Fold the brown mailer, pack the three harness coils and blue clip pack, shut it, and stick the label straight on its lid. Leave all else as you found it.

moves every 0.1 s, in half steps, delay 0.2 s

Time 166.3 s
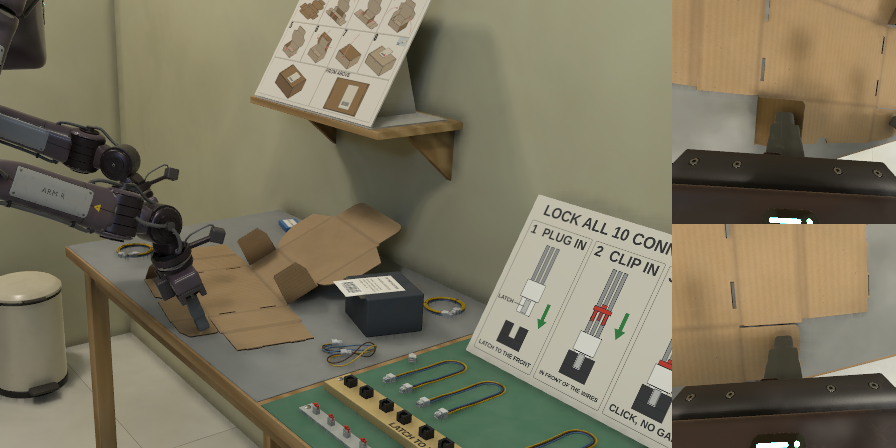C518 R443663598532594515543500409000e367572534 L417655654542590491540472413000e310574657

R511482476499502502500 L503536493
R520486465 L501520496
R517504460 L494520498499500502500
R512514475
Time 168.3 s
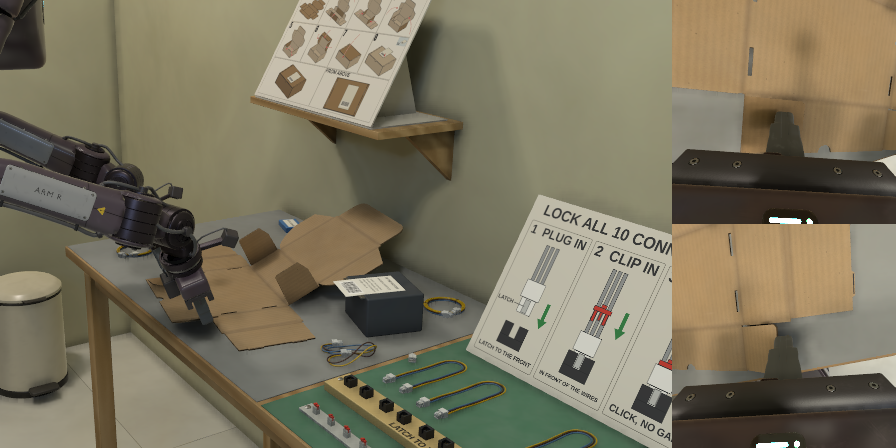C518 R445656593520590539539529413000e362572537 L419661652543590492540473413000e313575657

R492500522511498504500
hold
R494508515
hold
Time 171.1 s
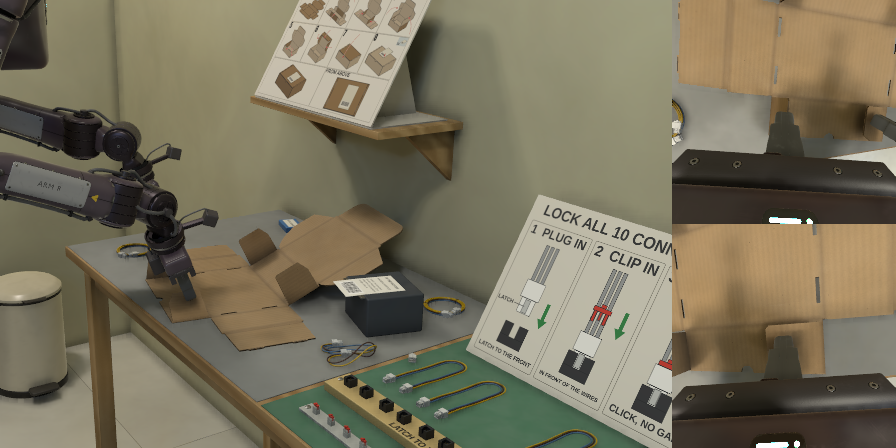C518 R435654619523592532541521411000e361573540 L411641657533594509542494409000e306571674

R515438493486486492508 L456572492506500507500
R526476523493466495514 L500580504
R534500541497454497500 L517562506
R532504544499450497520 L509526504
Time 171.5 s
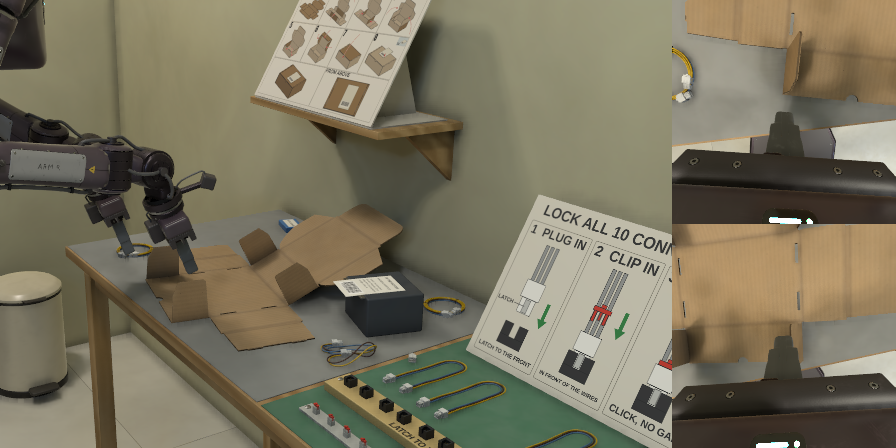C518 R437641616527594523549507413000e367573535 L397652654528595514542500409000e305571675

R527504547499448497500
R520506548499448497507
R516510549499450497500
R511516549501450498507
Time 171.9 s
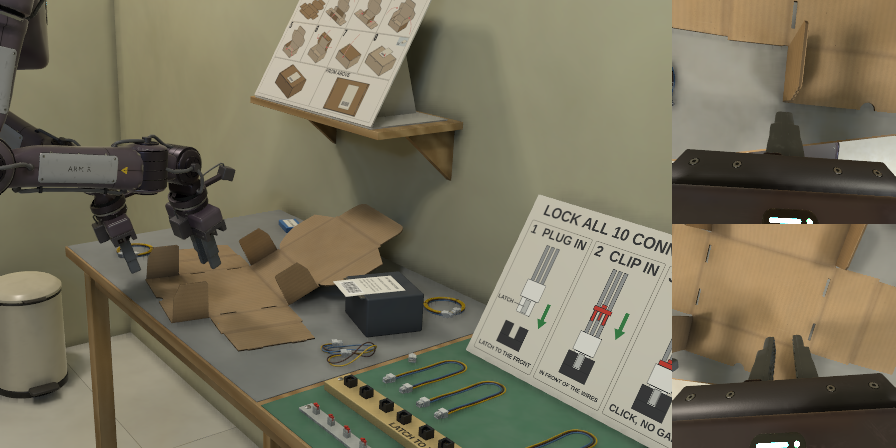C518 R444642625519594530575505434020e372576544 L400658655528595513542500409000e306572674

R508520548501450498500 L500500500
R503520548499450497507
R499522547499450497500
R496526545501450498507
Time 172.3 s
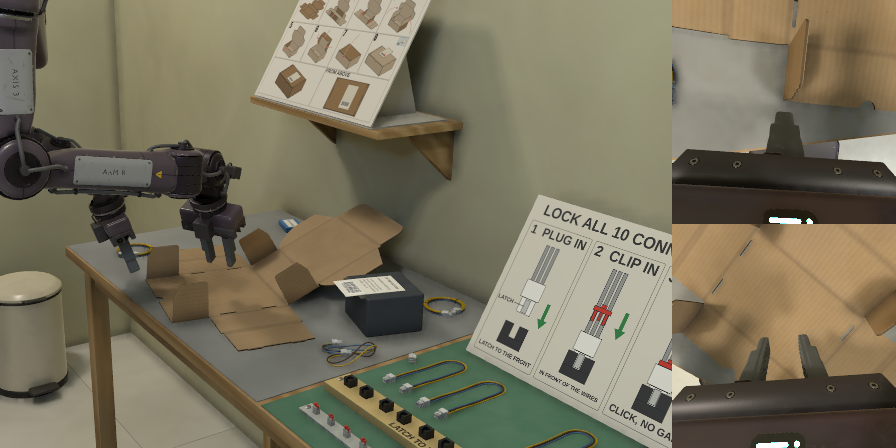C518 R447646637507593535596503473040e385579556 L399658655528595513542500409000e306572674

R494528543501450498500
R495532541499450497506
R497538531499450497500
R497546518499450497500
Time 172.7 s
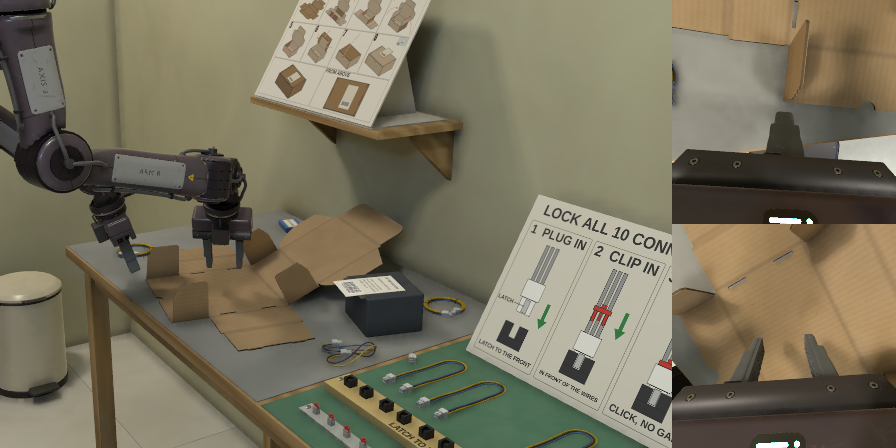C518 R446652648495594535599501512053e399577565 L399658655528595513542500409000e306571674

R500542506501464498500
R498530499
R497516497500498500500
hold
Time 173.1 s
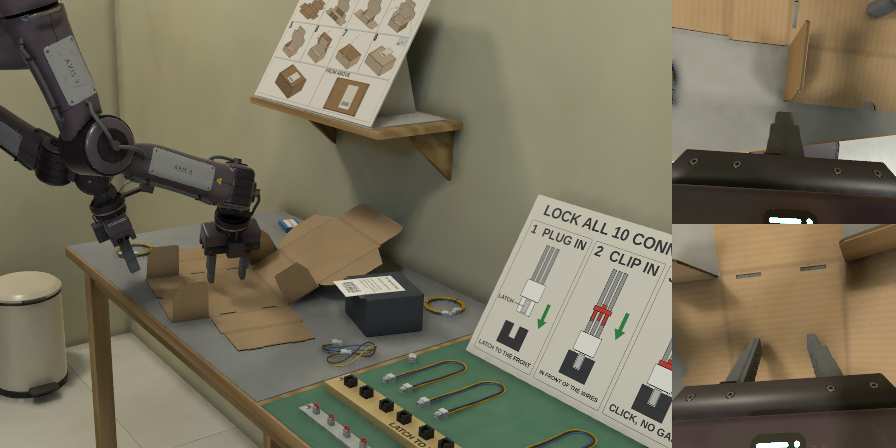C518 R446662651486594531591500542054e408573571 L399658655528595513542500409000e306571674

R499502497
hold
hold
hold
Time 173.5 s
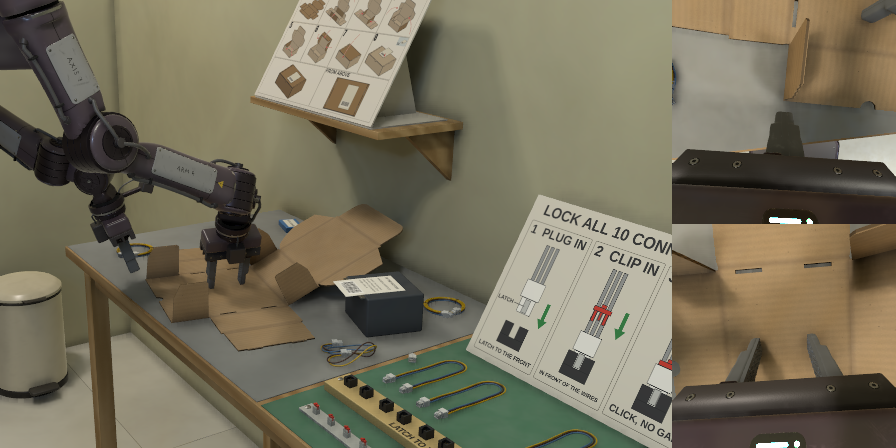C518 R446663651486594531591500542054e409573571 L399658655528595513542500409000e306571674

L501500498
L503500499
hold
hold
R499504497 L502496501
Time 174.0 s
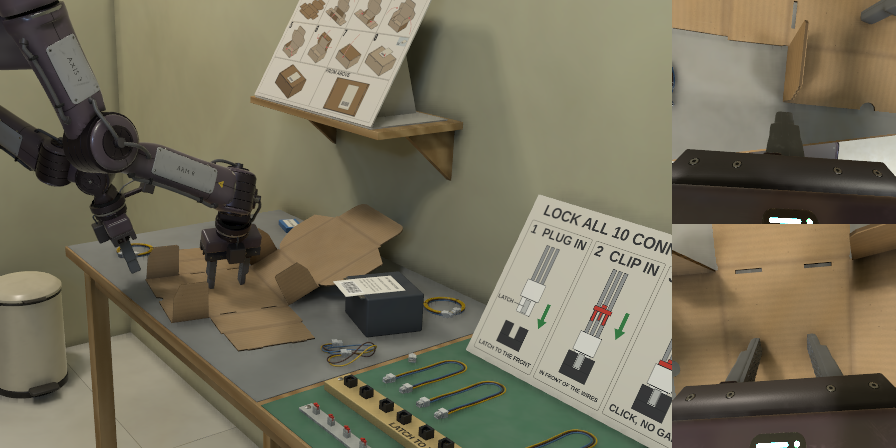C518 R446663651486594531591500542054e409573571 L400658655528595513542500409000e306572674

R499508497 L518482505500502500500
R499514497 L533466510
L536460512499502502500
R499516497 L536462513499500504500
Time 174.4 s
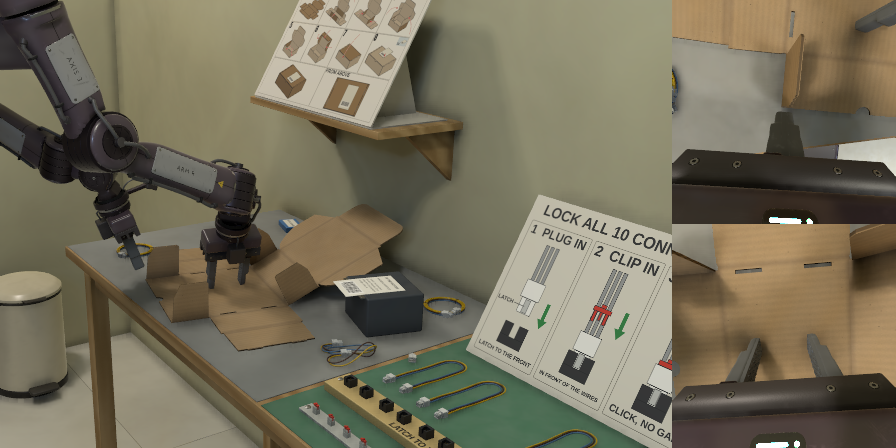C518 R446663651486594532591500542054e409573572 L403654656528595513541500409000e308572674

L545464521495500509500
L553466524492500516500
L560474527492498521500
L562486528491500522500
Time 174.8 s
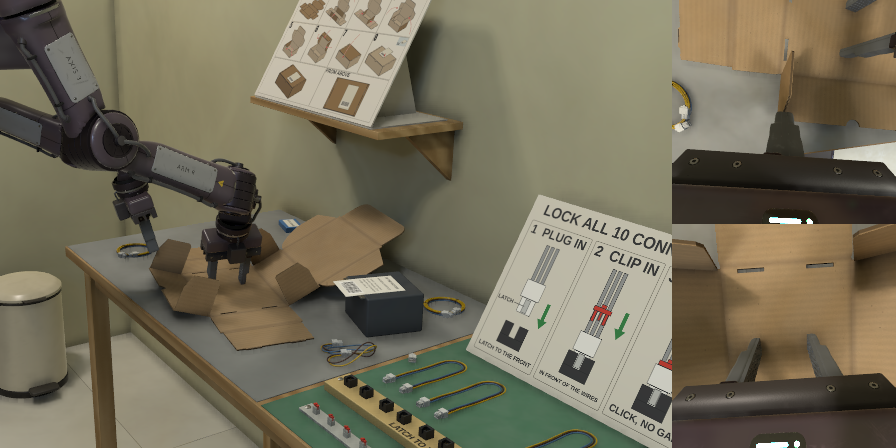C518 R446663652486594532591500542053e409573572 L411646660521597509540500409000e314575670

L560500527490500522500
L557512526490500520500
L549522523494500515500
R498512495 L538526519496500511500
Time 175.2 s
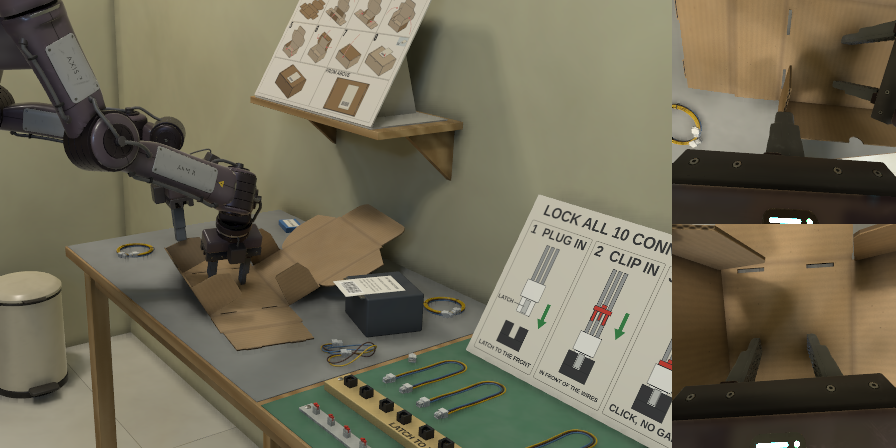C518 R446663652486594532591500542053e409573572 L425644665505600502541500409000e333579662

R504492491 L520526510
R514470486496502499500 L501524503
R541460488491512496500 L494520500
R567468487482522495500
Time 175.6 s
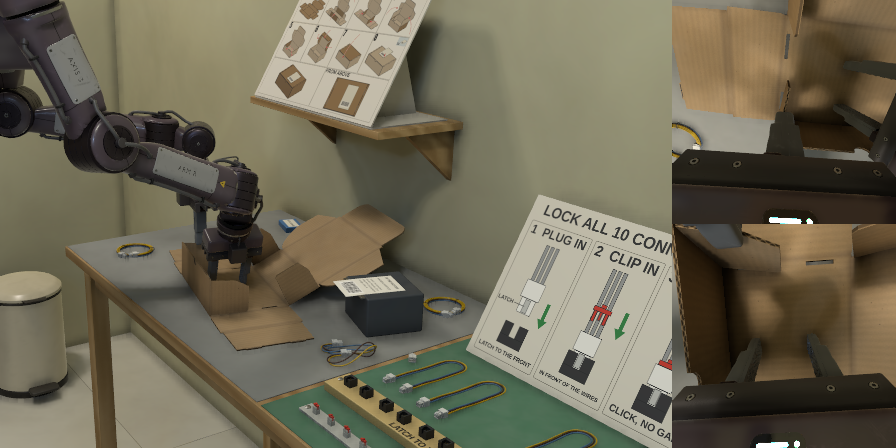C518 R448660650486594531591500541054e409573570 L431647668500600500541500409000e342578661

R581474490478528496500
R585476491478530496500
R581474490478528496500
R580474487476528495500
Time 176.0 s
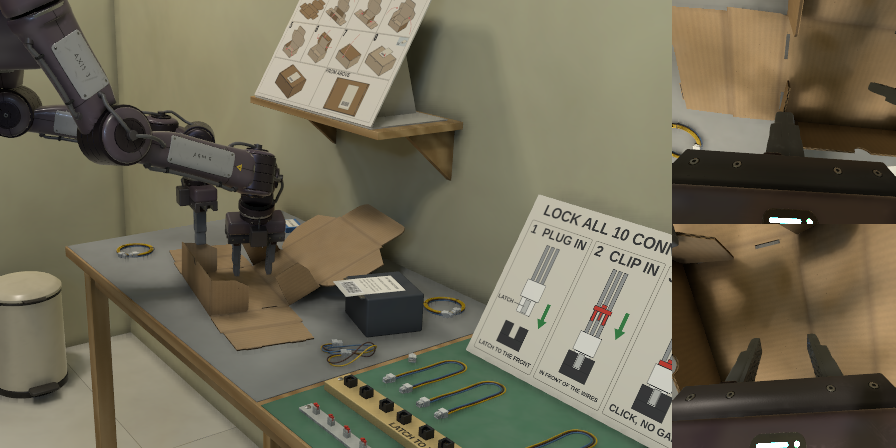C518 R464654648494598518598502522054e416569576 L431647668500600500541500409000e342578661

R577476482477528493500
R573482472479526494500
R553498450488516498500
R527508435496506499500
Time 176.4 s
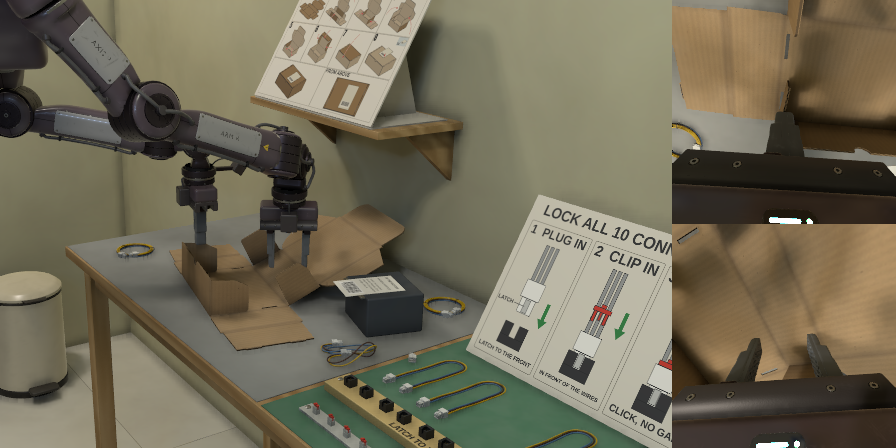C518 R482649643499600502600501501054e426560584 L431647668500600500541500409000e342578661

R489498444
R458476465500498500500
R449470472500486500500
R449478470500472500500
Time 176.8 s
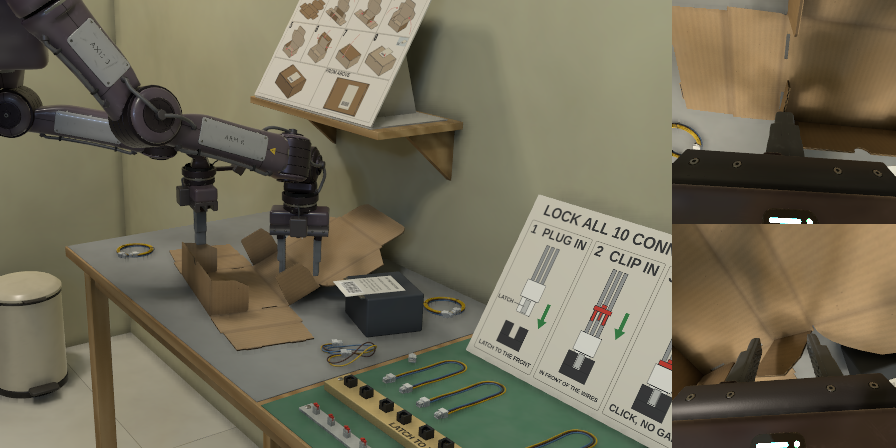C518 R481648632500600500600500499054e422566574 L431647668500600500541501409000e342578661

R451486471500462500500
R450494468497458501500
R451504471497458501500e467516475
R454510474499464502500e471514474
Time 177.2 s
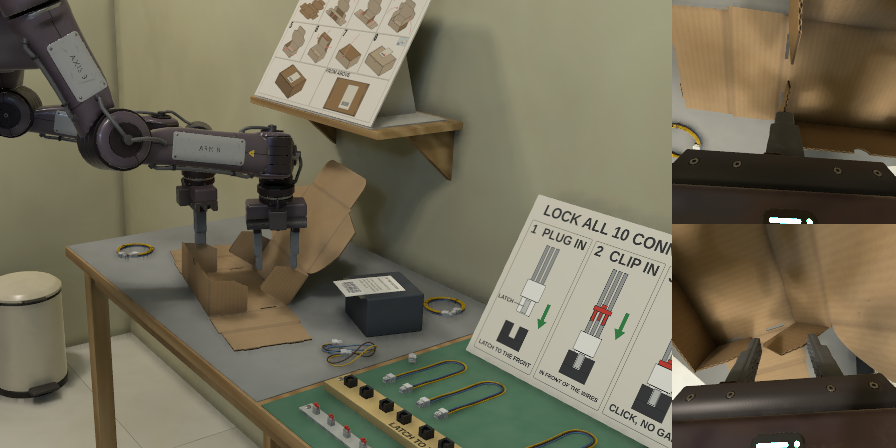C518 R471644625501600500597499524054e413572566 L431647668500600500541500409000e342578661

R459516478499480502500
R465520485499492502500
R478520491
R489518496 L492516503
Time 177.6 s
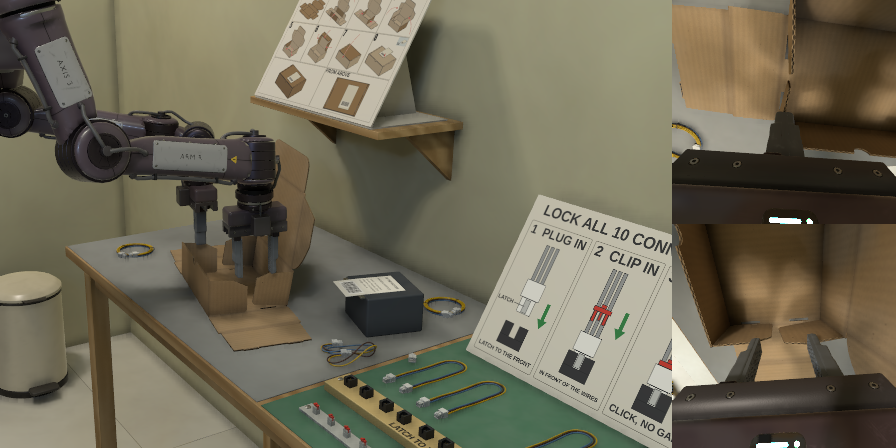C518 R462646620501600500591499541054e407575560 L431647668500600500541500409000e342578661

R496518499 L481490523501500498500
R498520499 L468464550502500494500
L475464578506500485500
L483488596510500480500
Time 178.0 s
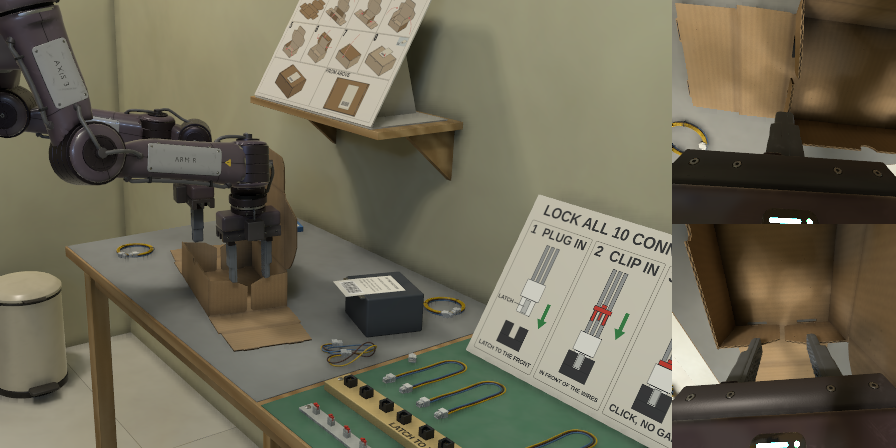C518 R461647620501600500591499541052e407575559 L427643673502600501541500409000e337579661

L487514602510500478500
L488530600511500476500
L485542595511500476500
L486552589511500476500
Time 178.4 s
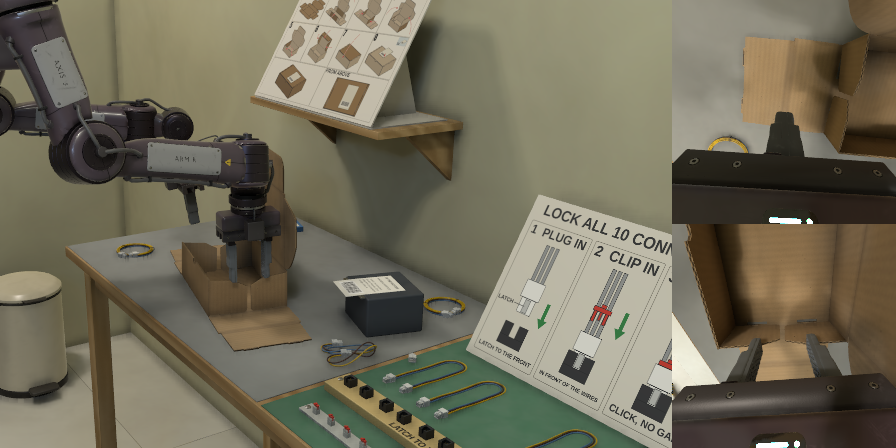C518 R461647620501600500591499541052e407575559 L424645695519598508541500409000e329578661

L489570569511500476500
L492578548510500478500
L495560524508500486500
L500534506
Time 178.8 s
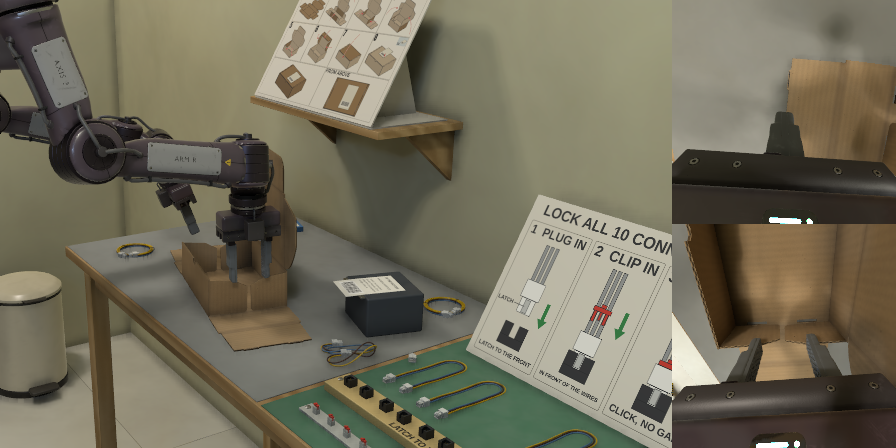C518 R461647620501600500591499541052e407575559 L421659711535592516540500409000e328578661

L503516499
hold
hold
L504472500499502502500
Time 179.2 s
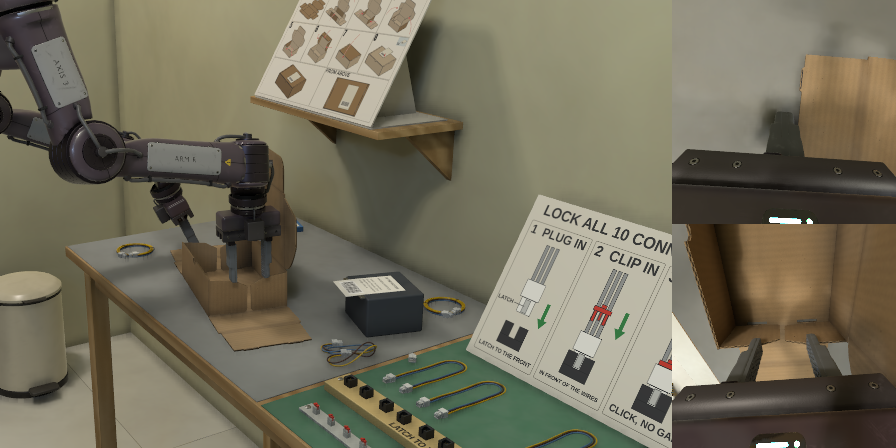C518 R461647620501600500591499541052e408575559 L421663712538591517541500409000e328578662

L508450501
L513480501500504500500
L515524501
L512536502500502500500
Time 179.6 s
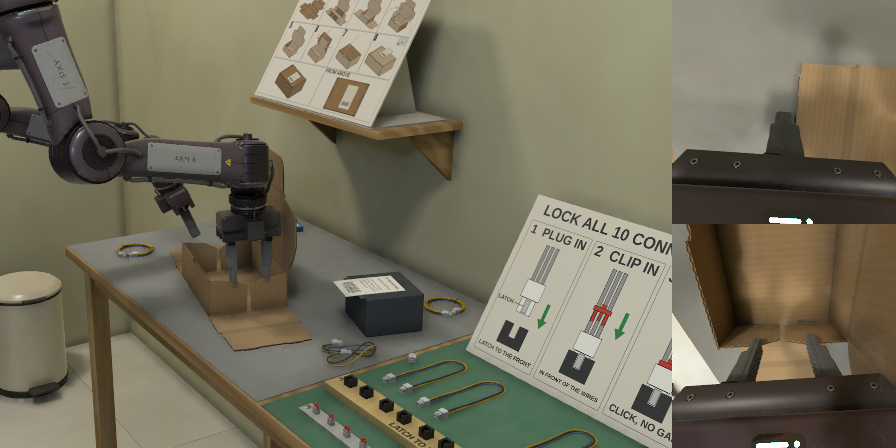C518 R461647620501600500591499541052e407575559 L422658712537591516539500408000e327578661

L504528501
L500514500
hold
hold
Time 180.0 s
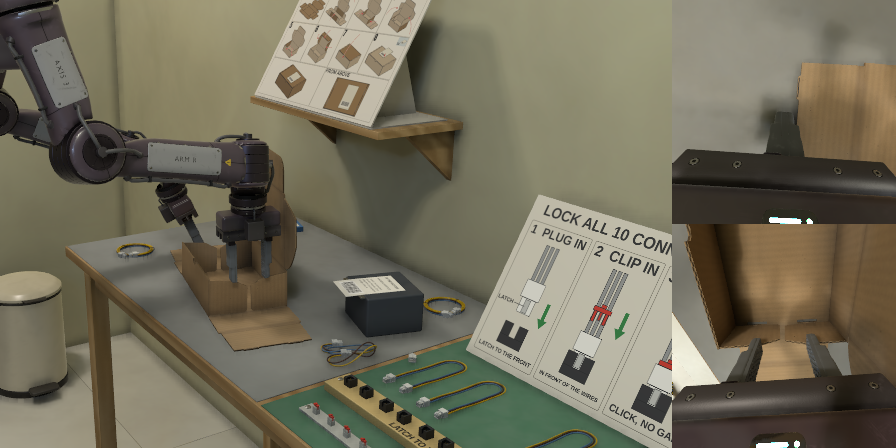C518 R461647620501600500591499541052e407575559 L423663712538591516538500407000e330578663

L504502489
L509500482
L509500482
L505498491498500499500
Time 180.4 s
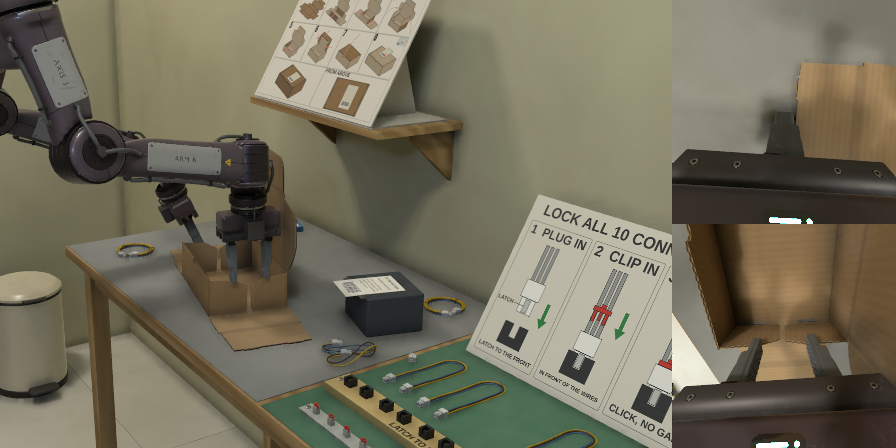C518 R461647620501600500591499541052e407575559 L424663711538591516538501408000e330579663

L505494491491502496500
L506488489483502494500
L509480488476500491500
L510474485473502487500
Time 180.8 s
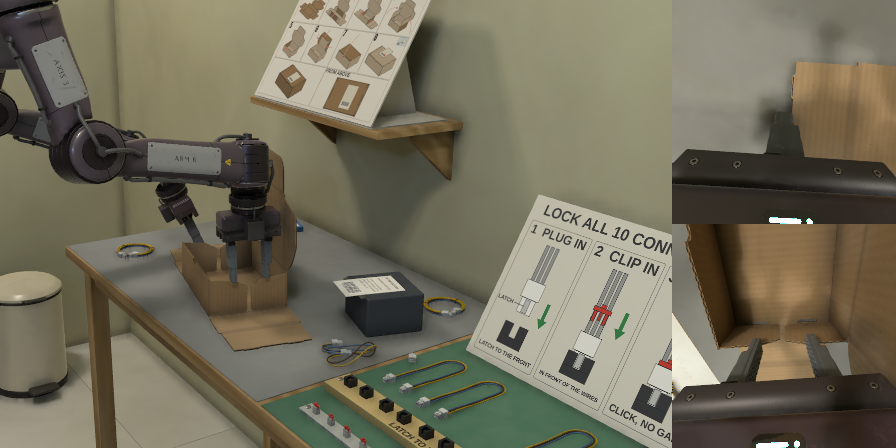C518 R461647620501600500591499541052e407575559 L424662711539591513538497408000e330579662

L512470479469502486500
L512468475464500487500
L514474469464500487500
L515480465467502485500
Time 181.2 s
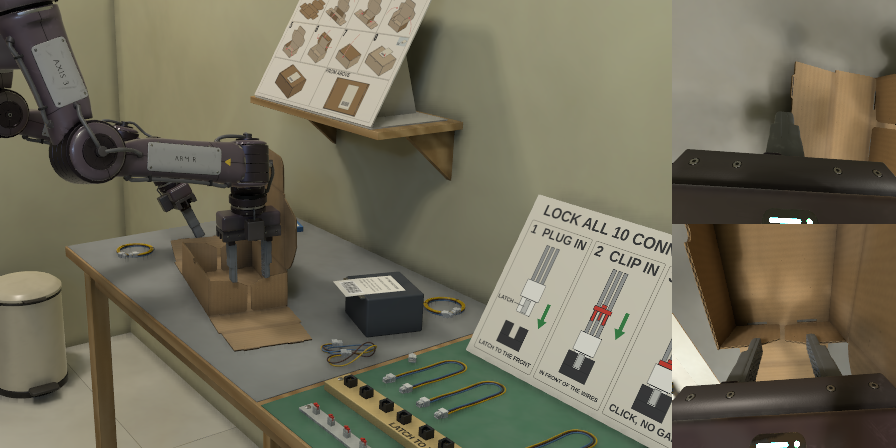C518 R461647620502600500591499541052e407575559 L425656709548587491537470412000e338579659

L518482458471502487500
L519480456478500490500
L520466454491496490500
L520454452502494488520e477498453
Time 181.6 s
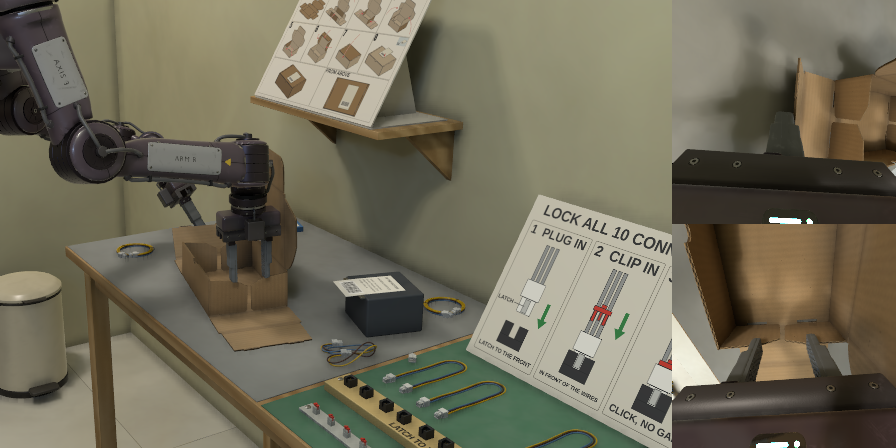C518 R461647620501600500591499541052e407575559 L428651702555579474533450420000e346578658

L523452451507496494500e456500464
L525456452510500502540e453500476
L525464452513500505540e457500479
L525470452515500506540e455498489
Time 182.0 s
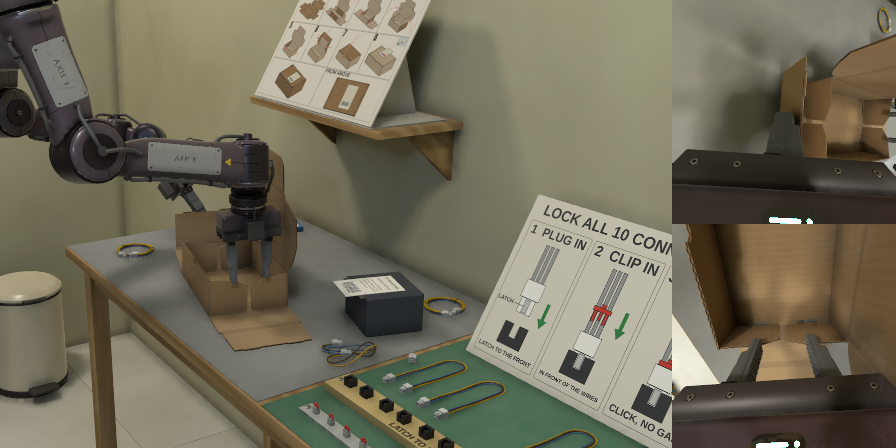C518 R461647620501600500591499541052e408575559 L432641692559578479533453418000e339578650

L524480449512502507540e467498496
L522490448507504509539
L523506445499504513500
L521524444496506516500
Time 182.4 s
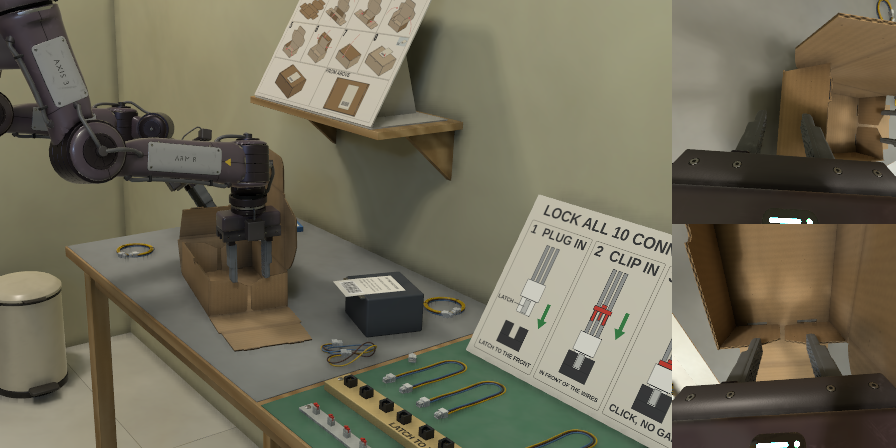C518 R461647620501600500591499541052e408575559 L436636682554583485535462414055e332577648

L506542457495506513500
L492550469496504509495
L495540468
L504524467503502503485
